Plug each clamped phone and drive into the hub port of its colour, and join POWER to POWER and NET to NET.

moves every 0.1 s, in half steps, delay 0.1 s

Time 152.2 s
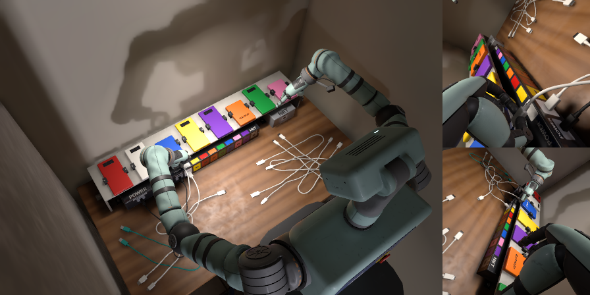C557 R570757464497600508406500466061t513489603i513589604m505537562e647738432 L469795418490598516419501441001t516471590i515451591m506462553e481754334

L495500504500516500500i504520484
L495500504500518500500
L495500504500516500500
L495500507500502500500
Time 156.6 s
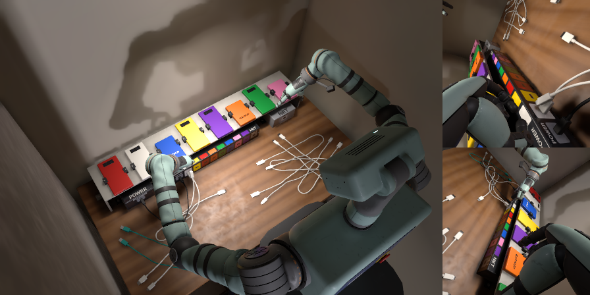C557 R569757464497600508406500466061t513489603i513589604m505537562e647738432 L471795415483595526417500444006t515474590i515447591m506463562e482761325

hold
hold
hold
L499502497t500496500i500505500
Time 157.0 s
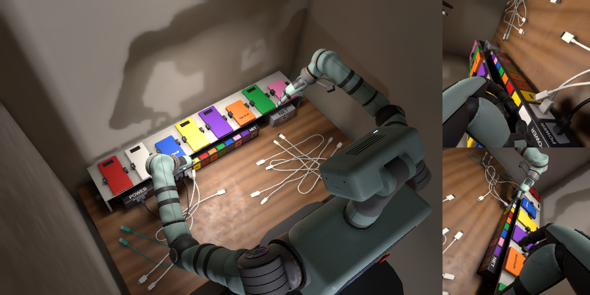C557 R569757464497600508406500466061t513489603i513589604m505537562e647738432 L472795415483595526417500444007t514474590i515447591m506463562e482761325

L496504495
hold
Lt500497500i500505500
L500500500i500505500
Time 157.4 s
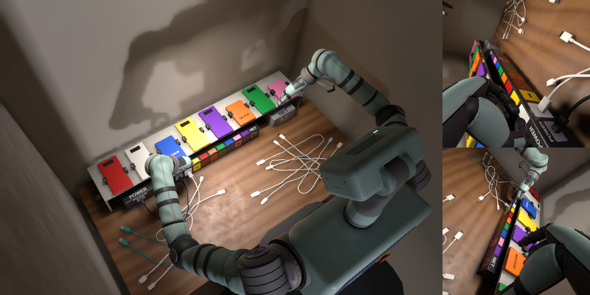C557 R569757464497600508406500466061t513489603i513589604m505537562e647738432 L471796414483595526417500444001t515471590i515451592m506463562e482761325

L501498503t500498500i501505500
L501496503t500497500i501504499
L501494503t500496500
L501494503t500496500i500502500
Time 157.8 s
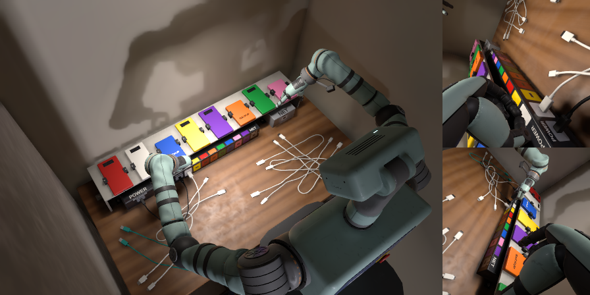C557 R569757464497600508406500466061t513489603i513589604m505537562e647738432 L471795415483595526417500444000t515469590i516456592m506463562e481760325

L500496500t500496500
L499498502t500499499i500501499
L497500505t501498498i501503498m500500498
L495500504m500500497
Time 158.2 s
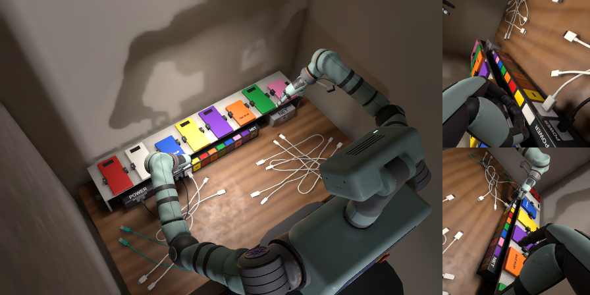C557 R569757464497600508406500466061t513489603i513589604m505537562e647738432 L471794416483595526417500444000t514466591i516457592m506463562e481760326

L495500504
L495500504t500498499i500503499m500500498
L496500502m500500498
hold
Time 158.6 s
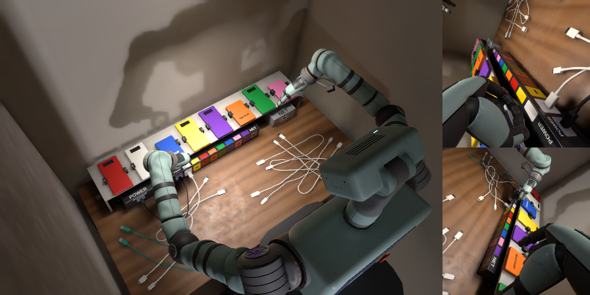C557 R569757464497600508406500466061t513489603i513589604m505537562e647738432 L469794417483595526417500444000t515466590i517457591m506463559e481758328

L500500500
hold
hold
R498506482502508501500t500503501i500498501 L504488491500498500500
R489512463502518501500t500508501i500492501 L506470480498496499500t500501500i500498500m500500501
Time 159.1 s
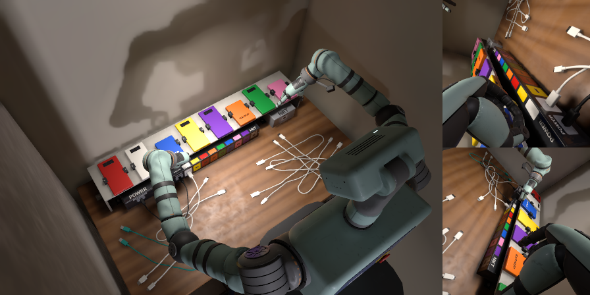C557 R569757464497600508406500466061t513489603i513589604m505537562e647738432 L469794418483595526417500444000t514467590i516458592m506463558e481758328

R461526447503526499500t500510498i500489497 L506446466495494497500t500507501i499491500m500500502
R432542437503530499500t500512493i500488492 L498428453492490494500t500510501i498487500m499499503
R415550437503528502500t500512488i500491489e451548486 L483428443490488493500t500509501i498489500m499500504
R408552440503524502500t500510488i500492488e435552485 L471430436491486492500t500506500m500500502
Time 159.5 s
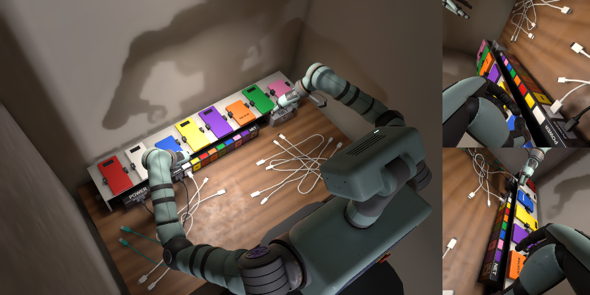C557 R561763453499599510401501484043t513500602i513576603m505537562e647743430 L470782411483596522420500439002t514472591i515450592m506463559e476757322

R405552440502524501500t500511492i500491493e425548483 L465430435490486490500
R404552442502524501500t501510496i501490496e418544478 L463434434490486490500i500499500m500500501
R403552443504524501500t501509499i501491499e414540470 L464438439491486489500
R405552445504524501500t501504500i501495500e413538465 L468446447491486489500
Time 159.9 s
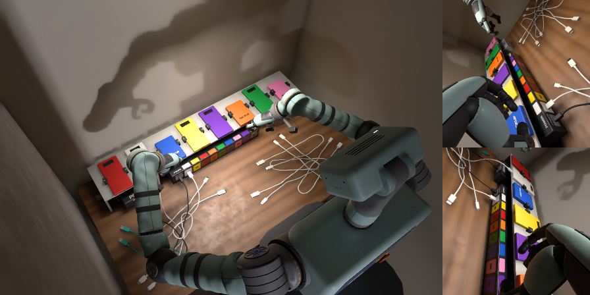C557 R540774441501599512400500503024t513514591i513565592m505537562e631754426 L463767396487598513428500431011t514477591i514444592m505463562e467749311

R405552445503524502500t500501500i500495500 L480462462491488492500
R405554445504524501500 L490480479495490494500
R405554445503524499500t500501500 L496490492
R407554444503524499500t500503500i500499500e409502455 L499498497498498499500
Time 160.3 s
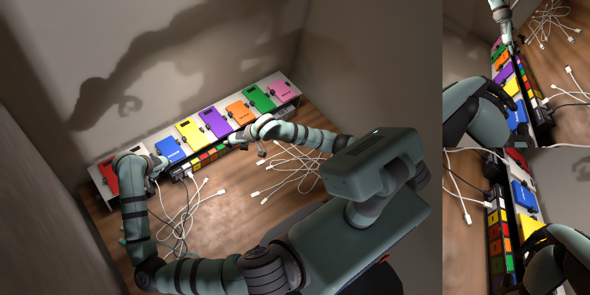C557 R518786429503599514402500522017t514518591i514558592m505537562e611761417 L458758388493600506434500425011t514477591i514444592m505463562e462742305

R417554448504526501500t500504500e417490463
R429550459504528501500t500505498i501494498m500500499e424488458
R455540474503524499500t500501500i500499500m499500500
R480526486503516499500t501504499i501496499m500500499
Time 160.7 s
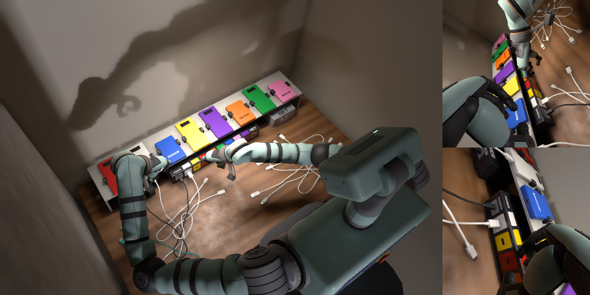C557 R499797418507599515409500541012t514521591i514556591m505537562e592760407 L458758388493600506435500424011t514477591i514444592m505463562e462742305

R495514494502508501500t500500501i499503501m500500501
hold
R503502499500502500500
Rt500499500i500501500
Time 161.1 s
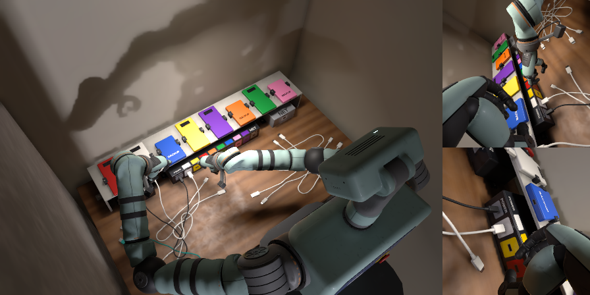C557 R496800416508599515412500548010t514523591i514556591m505537562e588760403 L458758388493600506435500424011t514477591i514444592m505463562e462742305

R502502501
hold
hold
R504500501
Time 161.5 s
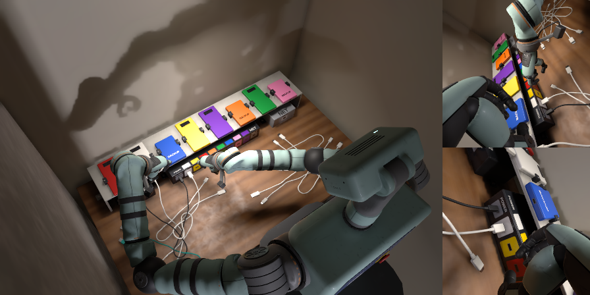C557 R496800416508599515412500548011t514522591i514557592m505537563e588760403 L458758388493600506435500424011t514477591i514444592m505463562e462742305

L504500501
hold
hold
hold
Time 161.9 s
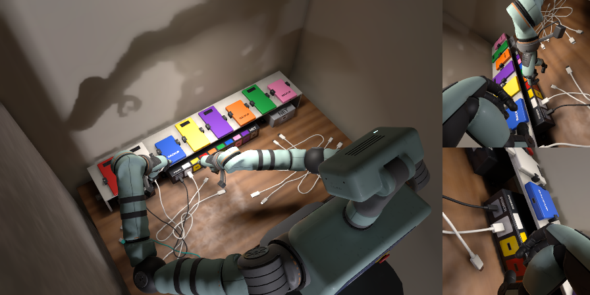C557 R497800416508599515412500548011t514522591i514557591m505537563e588760403 L458758388493600506435500424011t514477591i514444592m505463562e462742305

R495528497500498500500
R490556493499498502500
R490564493499498502500
R492562494499498502500
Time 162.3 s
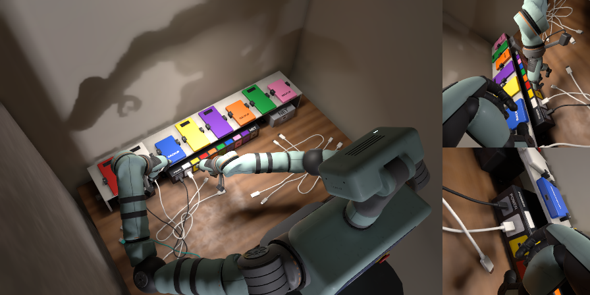C557 R495808416508599515412500548011t514522591i514557591m505537563e587760402 L458758388493600506435500424011t514477591i514444592m505463562e462742305

R495548497499498502500e489494495
R500530500e492492504
R503518499e495492507
R503512499e497494505
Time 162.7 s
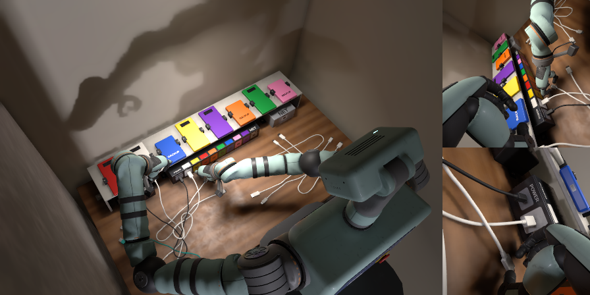C557 R494817415507599514412500547011t514522591i514557591m505537563e584759400 L458758388493600506435500424011t514477591i514444592m505463562e462742305

hold
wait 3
Rt500503500i500497500
Rt501505500i501495500
hold
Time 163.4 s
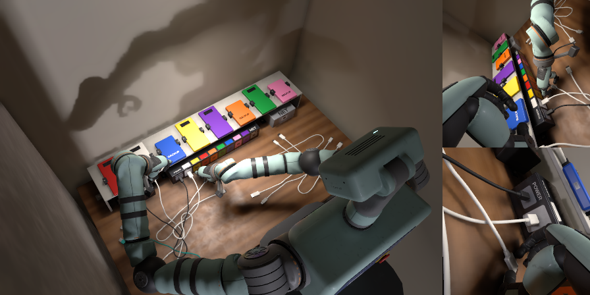C557 R494818415507599514412500547011t514523591i514556591m505537563e584758401 L458758388493600506435500424011t514477591i514444592m505463562e462742305

Ri500495500
Ri500495500
Rt500501500i500495500
Rt499497500i500499500
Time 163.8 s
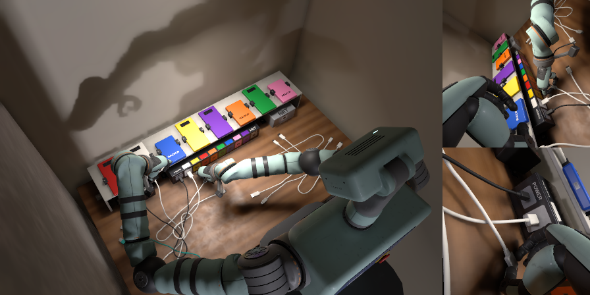C557 R494818415507599514412500547004t515527591i515551592m505537563e584758401 L458758388493600506435500424011t514477591i514444592m505463562e462742305

Rt500501498i501498498m500500499
Rt500504497i501496497m500500497
Rt501506497i501495497
Rm500500497
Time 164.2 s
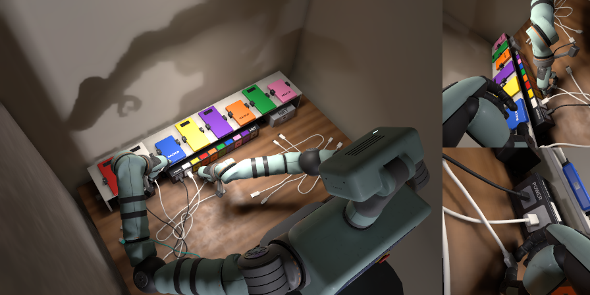C557 R494818415507599514412500547003t515527590i516549591m505537562e584758401 L458758388493600506435500424011t514477591i514444592m505463562e462742305

R509496501501498498500t501506498i501494498m500500497
R519490501504498498500
R534492504509496497500m500500497
R549496507513494495500t501507498i501493497
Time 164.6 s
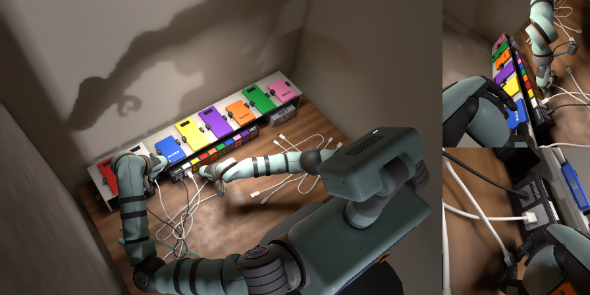C557 R496817415508598516411500546003t515527590i516548591m505537558e586759402 L458758388493600506435500424011t514477591i514444592m505463562e462742305

R552504506514492493500
R544510506512494493500m500500498
R531512504508496496500
R519510501505498496500
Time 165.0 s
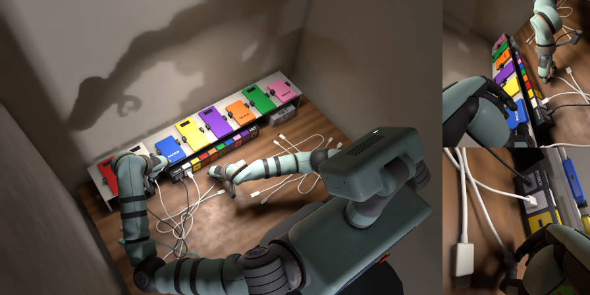C557 R506817417511596526409499541002t515527590i516548592m505537556e595763405 L458758388493600506435500424011t514477591i514444592m505463562e462742305

R509506501i501493496m500501498
hold
hold
hold
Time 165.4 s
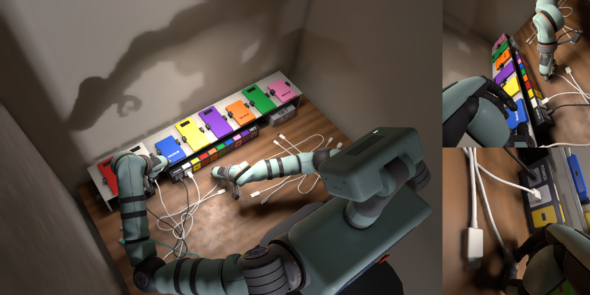C557 R508818418512595528408500540003t515527590i515548592m505538553e597764406 L458758388493600506435500424011t514477591i514444592m505463562e462742305

Rt500504498i501496498
Rt499500500i500499500
Rt500499500i500501500
Rt500498500i500502500
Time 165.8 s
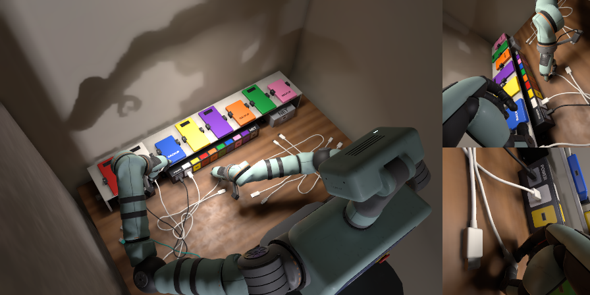C557 R508818418513595528409500540004t515527591i515548592m505538553e597764406 L458758388493600506435500424011t514477591i514444592m505463562e462742305

Rt500498500i499503500
Rt500497500i500503500
Rt499495500i499508499m500499504
Rt499497500i499508499m500500505
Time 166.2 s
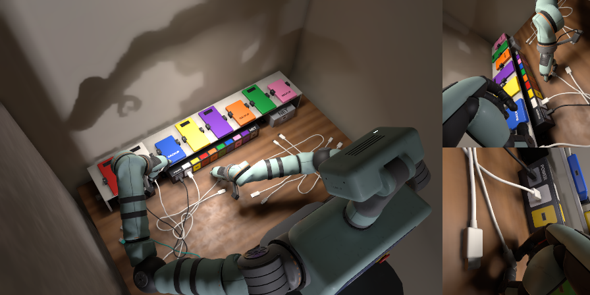C557 R508818418512595528409500540008t515524591i515552592m505538553e597764406 L458758388493600506435500424011t514477591i514444592m505463562e462742305

Ri499505500m500500505
Ri500501500m500500505
Rm500499504
R503498499i500499500m500499503
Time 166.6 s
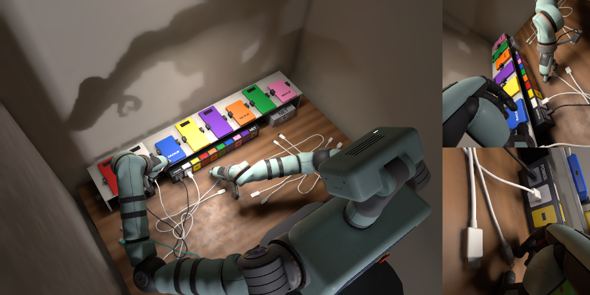C557 R508818418513595528409500540013t514522591i514558591m505537560e597764406 L458758388493600506435500424011t514477591i514444592m505463562e462742305

R503492499m500500502
R501484498t500501500
R501474498e502494511
R503464499e503492514
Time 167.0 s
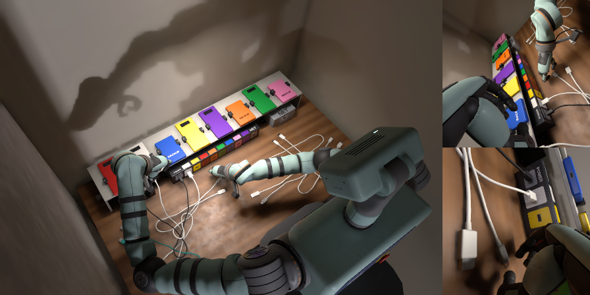C557 R508816418512595528409500540012t514522591i514557591m505537562e597764406 L458758388493600506435500424011t514477591i514444592m505463562e462742305

R503464499
R501474498
R501488498
hold
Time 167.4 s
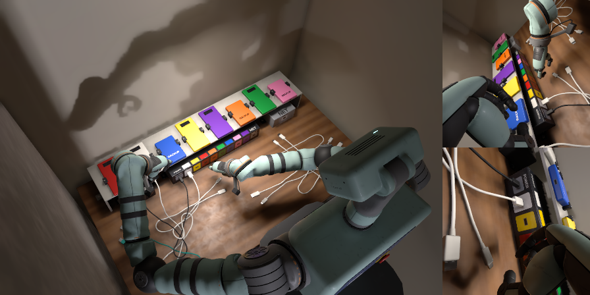C557 R508809418512595528409500540012t514522591i514557591m505537562e598763408 L458758388493600506435500424011t514477591i514444592m505463562e462742305

hold
hold
R504482501500496500500t500501500i500499500 L512504493502512501500t500499500i500501500
R509458504499490502500t500504499i500496499m500500499 L526510491503524502500
R525436517496484502500t500501500i500499500m500499500 L548526501505538503500e514524515
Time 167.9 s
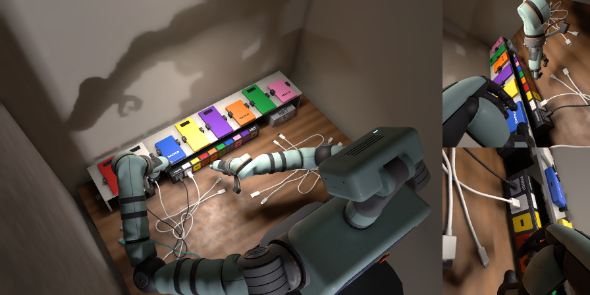C557 R509805418512595528408500538011t514523591i514557591m505537562e598763409 L459758387493600507430500428011t514477591i514444592m505463562e462742305

R543420532493478503500t500499500m500500501 L565542518505550506500e523534533
R564422548492476502500m500500501 L573556535508552506500
R577432557492476502500 L573562545507552505500
R584442562492476502500 L573564550508550503500
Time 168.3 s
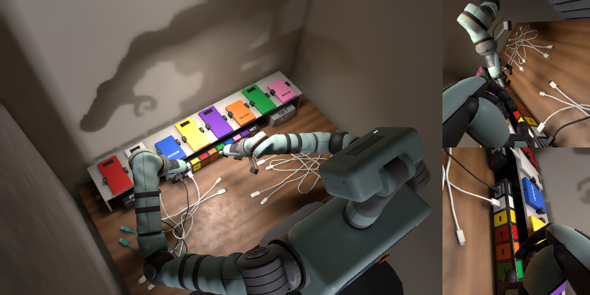C557 R519789426505597525403500522011t514523590i514556591m505537563e609758419 L473769393494599515409500458010t514477591i515445592m505463562e467749311

R587446564493478500500 L572566551509548501500
R587448564493478500500 L571566548508548503500e551528567
R587450564493478500500 L571566548508548503500
R587450564493478500500 L570564550510548500500
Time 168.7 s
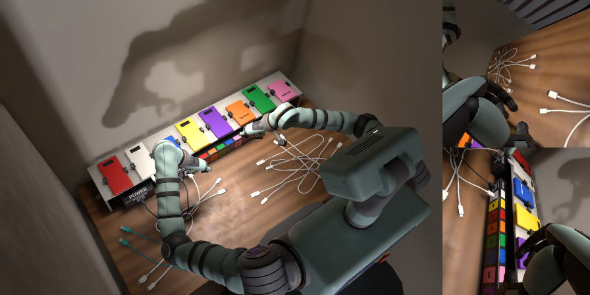C557 R538777440501598520400500505011t514522590i514556591m505537563e630748430 L489783404499598522400500495010t514476591i515445592m505463562e476755326

R587450564493476500500 L567564548510548500500
R587450567492476497500 L555560540510550500500
R586450566492476497500 L541550528508548498500
R579452559491476499500 L524534514506534499500
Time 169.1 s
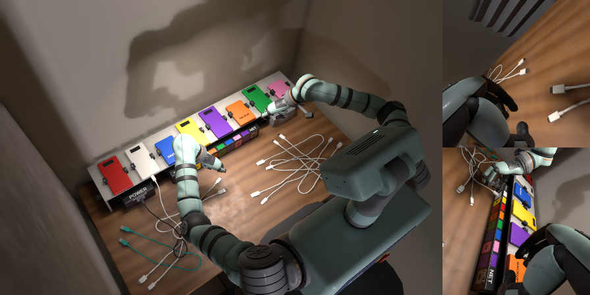C557 R557766454498599515401500487011t514522590i514556591m505537563e647735433 L503797415510596527406501533010t514476591i515445592m505463562e489755341

R568458549491474499500 L511520505504520501500
R545472533494478498500 L503508499503510499500
R520486516495484497500
R508496506497490498500
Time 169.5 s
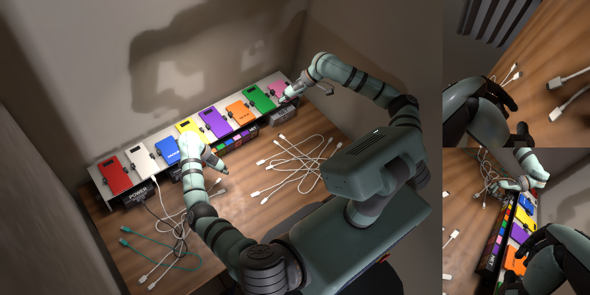C557 R569758464496600509405499470011t514522590i514556591m505537563e654727434 L505800416515595527411500547010t514476591i515445592m505463562e493753348

hold
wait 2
R499502497
L498502499
R498502496 L497502498
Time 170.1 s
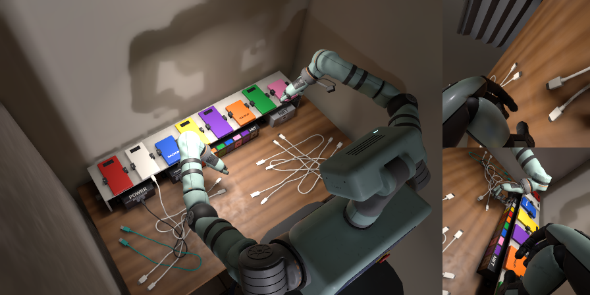C557 R570757464497600508406499467011t514522590i514556591m505537563e653726434 L505800416515595527411500546010t514476591i515445592m505463562e493753348

L498502496
R499502494
hold
hold
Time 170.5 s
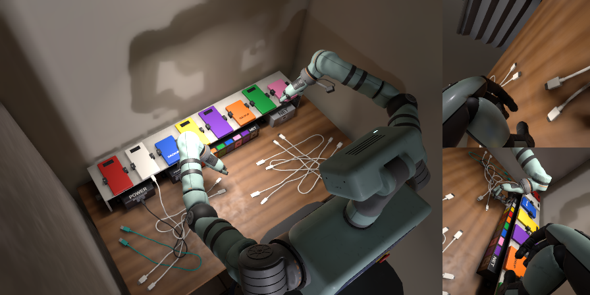C557 R569758464497600508406500467011t514522590i514556591m505537563e653727434 L505800416515595527411500546010t514476591i515445592m505463562e493753347

L503532492t500502500i500499500
L505562486
L503568485500498500500
L502564487
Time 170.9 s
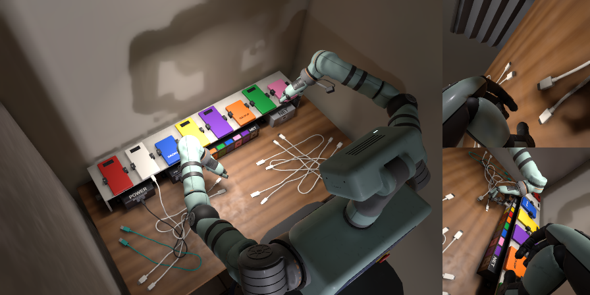C557 R569758464497600508406500467011t514522590i514556591m505537563e653727434 L505807415515595527411501546011t514478591i515444592m505463562e495755347

L503548492
R501500498 L502530497
L499518497
L499512497
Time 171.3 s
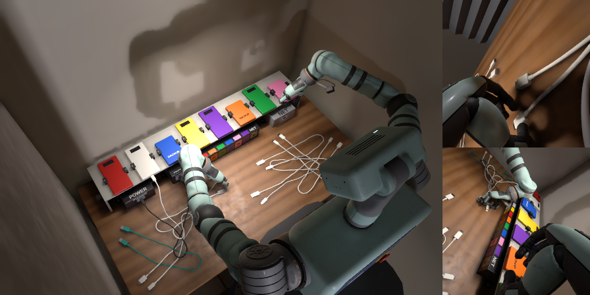C557 R569758464497600508406500467011t514522590i514556591m505537563e653727434 L505818413514595527411501545012t514478591i515444592m505463562e498756348

hold
R498502499
Li500499501
hold
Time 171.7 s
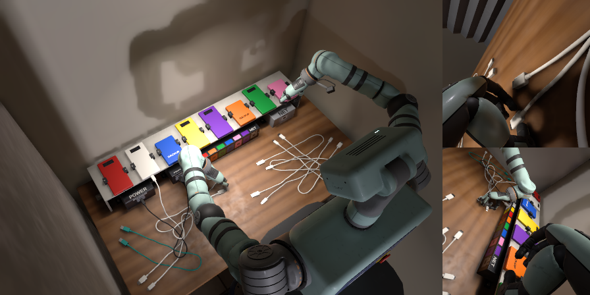C557 R569758464497600508406500467011t514522590i514556591m505537563e653727434 L505819413514595527411500545012t514478590i514443591m505463562e498755349

Lt500497500i500502501
Lt500495500i500504501
hold
Li500504501
Li500504501
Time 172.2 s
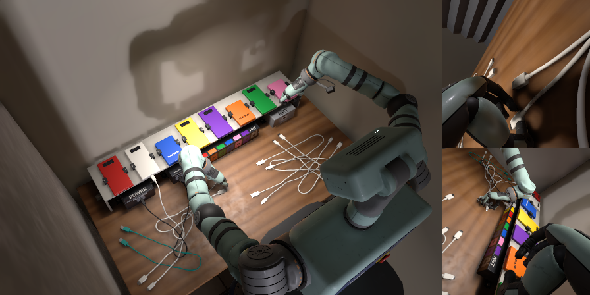C557 R569758464497600508406499467011t514522590i514556591m505537563e653727434 L506819413514595527411501545008t514475590i515445591m505463562e498755349

Li500504501
Lt500499501i500504501
Lt500498501i500504501
Li500504501
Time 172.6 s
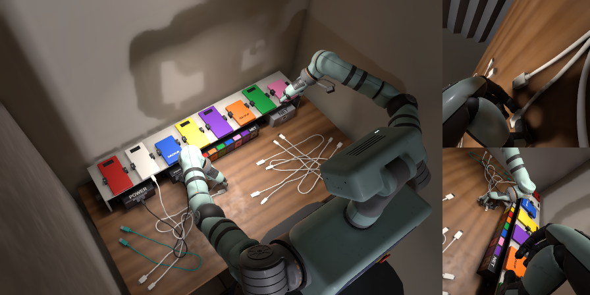C557 R569758464497600508406500467011t514522590i514556591m505537563e653727434 L506819413514595527411501545004t514473590i515449591m505463562e498755349

Lt500501500i500501500
Lt501496497i501505497m500500498
Lt502491495i502510495m500500497
Lt502489494i502511494
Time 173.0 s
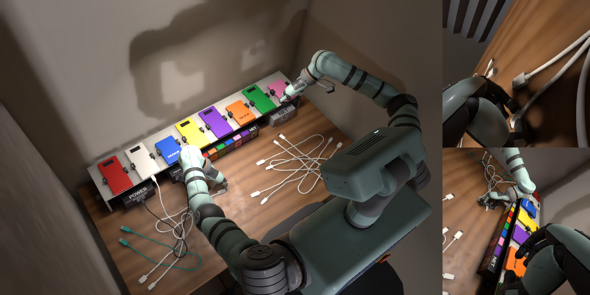C557 R569758464497600508406500467011t514522590i514556591m505537563e653727434 L505819413514595527411500545003t514472589i515450590m505463561e498755349

L499500497i502511495m500500497
L499494497t501489495
L501480498t501490496i502510496m500500497
L501470498t500494498i501506498
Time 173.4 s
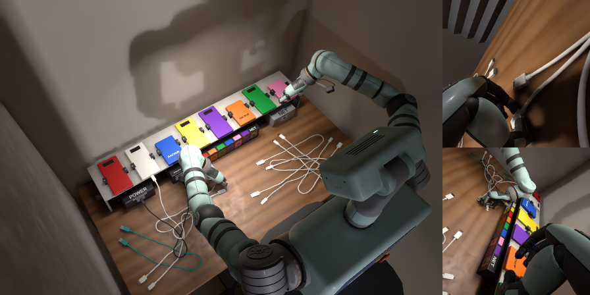C557 R569758464497600508406500467011t514522590i514556591m505537563e653727434 L505817413514595527411500545002t515472590i515450591m505463558e498756348

L499480497t500496498i501504498m500500497
hold
Lm500500498
Lt501494498i501506497m500500498
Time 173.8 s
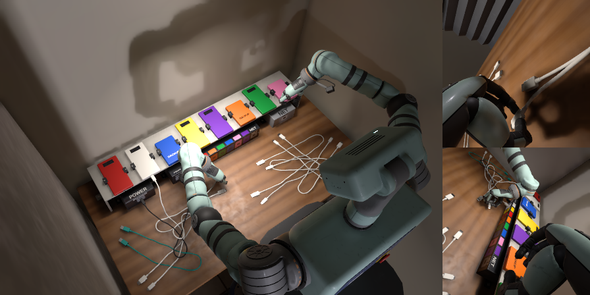C557 R569758464497600508406500467011t514522590i514556591m505537563e653726434 L505814413514595527411500545002t515472590i516451591m505463555e496757346

hold
hold
L498484499502492501500
L494466498502480501500
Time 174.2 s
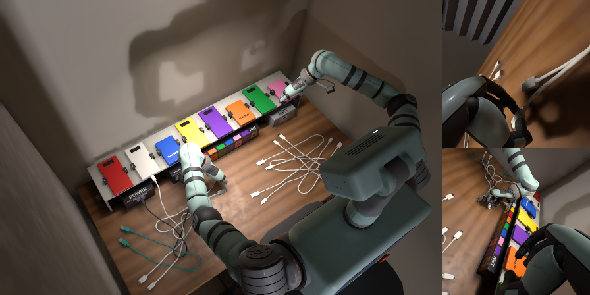C557 R569758464497600508406500467011t514522590i514556591m505537563e653727434 L505813413514595527410500545002t515472590i516450591m505463553e496756346

L481452492500464500500i501507497m500499499
L467444487500450500500t500493497i501508496
L452450485500440500500t500491496i501509495
L442462482501436498500t501490495i502510494e477520438
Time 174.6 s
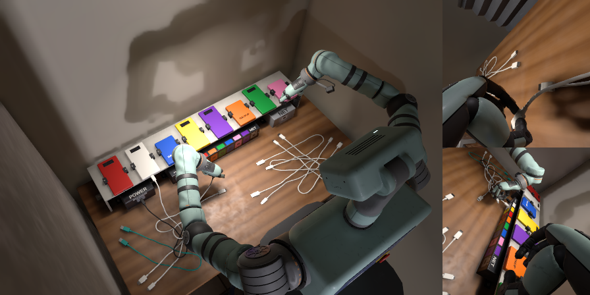C557 R569758464497600508406499467011t514522590i514556591m505537563e653727434 L500802412504595530401499515003t515472590i515451592m505462553e490761336

L439468483501436498500t501488494i502511493e483518443
L437472486500436500500t501487494i502513493e485514451
L443480498500440500500
L453488509501448498500t501489494i502511493
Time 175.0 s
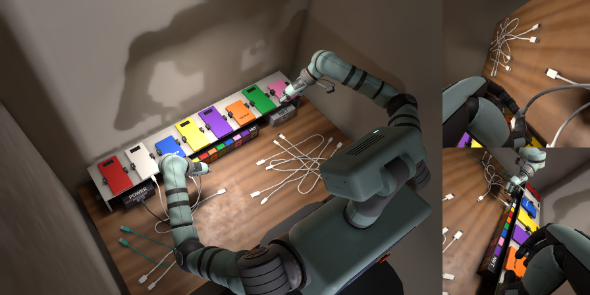C557 R569758464497600508406500467011t514522590i514556591m505537563e653726434 L486795409489595529406500466002t515471590i517451592m505462552e486765324

L465498512500462500500t501490495i499510494
L481504514502478501500t501489494i498511493
L492502509502490501500t502490495i499510494
Lt502494497i500507496
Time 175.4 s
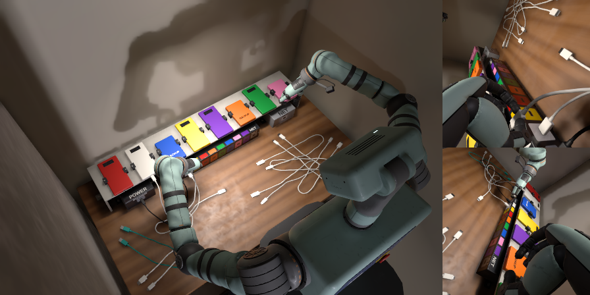C557 R569758464497600508406500467011t514522590i514556591m505537563e653726434 L479794412483595526417500444002t514471590i518451592m505462552e486765322

Li498506496
hold
hold
L501502498t500494498
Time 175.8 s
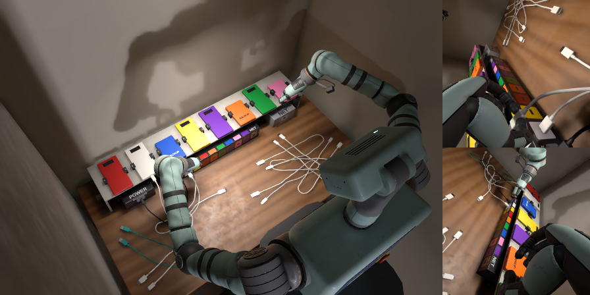C557 R569758464497600508406500467011t514522590i514556591m505537563e653726434 L479794412483595526418500443003t515472590i516451592m505462552e486765322

hold
L503502499
hold
hold
